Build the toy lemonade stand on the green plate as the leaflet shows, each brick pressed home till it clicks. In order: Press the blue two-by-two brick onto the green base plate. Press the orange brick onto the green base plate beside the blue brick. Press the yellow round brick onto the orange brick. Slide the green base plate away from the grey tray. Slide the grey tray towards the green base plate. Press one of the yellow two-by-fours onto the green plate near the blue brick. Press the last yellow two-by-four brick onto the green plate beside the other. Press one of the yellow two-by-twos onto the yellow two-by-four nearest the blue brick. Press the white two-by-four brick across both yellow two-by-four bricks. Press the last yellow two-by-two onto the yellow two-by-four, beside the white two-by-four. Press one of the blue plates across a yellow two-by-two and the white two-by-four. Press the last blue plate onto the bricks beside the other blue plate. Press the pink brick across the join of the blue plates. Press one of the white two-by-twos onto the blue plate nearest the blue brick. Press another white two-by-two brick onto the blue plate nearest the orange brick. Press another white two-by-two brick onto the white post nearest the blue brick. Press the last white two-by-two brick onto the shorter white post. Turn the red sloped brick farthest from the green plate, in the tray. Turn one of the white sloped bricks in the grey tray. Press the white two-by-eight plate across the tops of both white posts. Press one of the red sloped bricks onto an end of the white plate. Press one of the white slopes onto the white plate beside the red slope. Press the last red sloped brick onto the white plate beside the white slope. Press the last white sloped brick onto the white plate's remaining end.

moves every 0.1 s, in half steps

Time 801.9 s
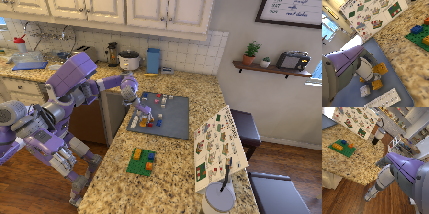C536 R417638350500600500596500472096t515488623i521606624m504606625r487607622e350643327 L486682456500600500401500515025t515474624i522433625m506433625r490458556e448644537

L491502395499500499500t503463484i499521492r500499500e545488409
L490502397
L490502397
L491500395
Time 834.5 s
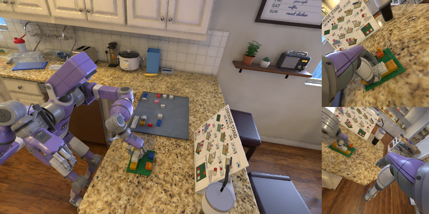C536 R417638350500600500596500472096t515488623i521606624m504606625r487607622e349642327 L481687395500600498401501514032t515477624i524430625m506429624r489457556e456645476

L500470500t500505500m500494500r500501505
L499464507i500497500m500496500r501501505e499472507
L500460520m500500501r501501506e500470517
L500466545
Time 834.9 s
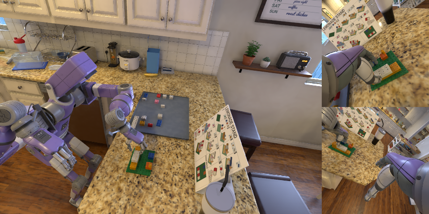C536 R417638349500600500596500472096t515488623i521606624m504606625r487607622e349642327 L481679398501600498401501514041t515481624i524425625m506425625r490459563e456640477

L499476569501498501500r500501504
L499490586
L499500598
L499504600501498501500e502502595
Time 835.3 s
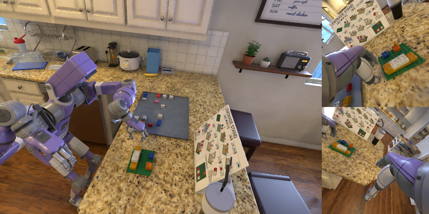C536 R417638350500600500596500473096t515488623i521606624m504606625r487607622e349642327 L481677418500600498401501513041t515481624i524425625m506426625r490460566e458640495

L499504600
L498504599504498501500
L498504602
L498506602501498501500
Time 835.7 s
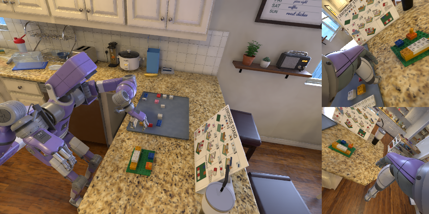C536 R417638350500600500596500473096t515488623i521606624m504606625r487607622e349643327 L480678440500600499401501511041t515481624i524425625m506426625r490460566e456641516

L498504599501498501500e469508593
L499504598503498503500e462504589
L498504588e461504577
L499502578501498501500
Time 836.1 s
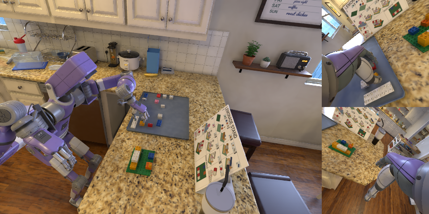C536 R417638350500600500596500472096t515488623i521606624m504606625r487607622e349642327 L480679461500600500401499510041t515481624i524425625m506426625r490460566e448643536

L500500565
L500504551
L499502538
L499500521
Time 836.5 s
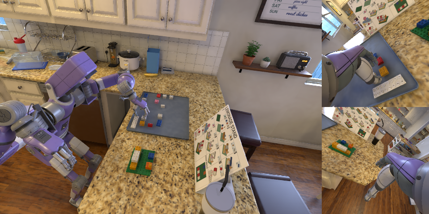C536 R417638350500600500596500472096t515488623i521606624m504606625r487607622e349642327 L480679471499600500400499510041t515481624i524425625m506426625r490460566e441645546

L500500506
hold
hold
L511516494t501499500m500501499
L520534489501498499500t501494500i500503500m500503499r500500499
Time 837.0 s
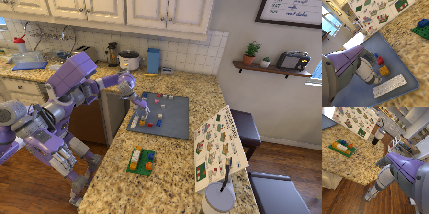C536 R417638350500600500596500472096t515488623i521606624m504606625r487607622e349642327 L480679471499600500400499510041t515481624i524425625m506426625r490460566e441646546

L518548487t500499500i500501500m500501500r500500501
L511554491m500499500
L504544499i500499500r500500501
L500534500e499506501
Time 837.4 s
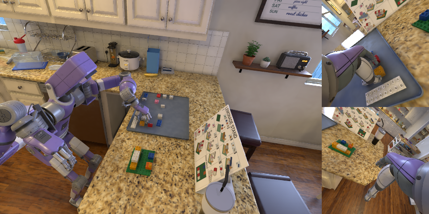C536 R417638350500600500596500472096t515488623i521606624m504606625r487607622e349642327 L484691469500600501400500509038t515480624i524427625m506426625r490460566e443650545

L500518500
L500504500
hold
hold
Lt500498500i500502500m500502500
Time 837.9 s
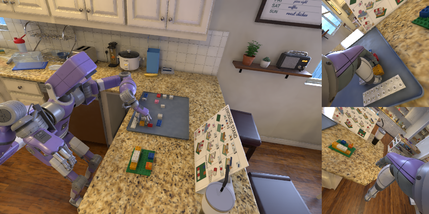C536 R417638350500600500596500472096t515488623i521606624m504606625r487607622e349642327 L483693469500600501400500509039t515480624i524426625m506426625r490460566e443650545

Lt500496500i500504500m500504500
Li500504500
Lt500497500i500504500m500504500
Lt500497500i500504500m500504500
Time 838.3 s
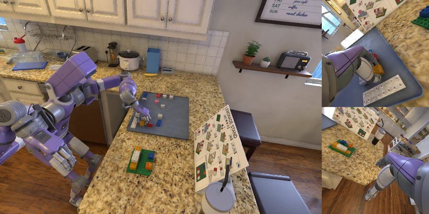C536 R417638350500600500596500472096t515488623i521606624m504606625r487607622e349642327 L483693469500600501400500509031t515476624i524431625m506430625r490460566e443650545

Li500504500
Lt500502500i500499500m501504500
Lt501488497i499506498m500505498r500500498
Lt503473491i498513496m500511495r500500497
Lt504462485i498518494m499516493r500500497
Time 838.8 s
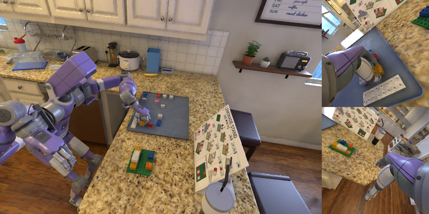C536 R417638350500600500596500472096t515488623i521606624m504606625r487607622e349642327 L483693469500600501400500509027t515475623i523433625m506433624r490460565e443650545

Li498518494r500500497
Li498519494m499517493r500500497
Lr500500497
Lr500500497
